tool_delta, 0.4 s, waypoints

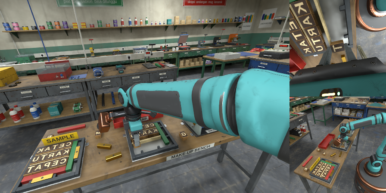R -63 431 452, 0 100 -1, 29 -1 -96, 41. Camera 498, -2 43 90, 100 5 0

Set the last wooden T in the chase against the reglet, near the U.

R500498522500500500492
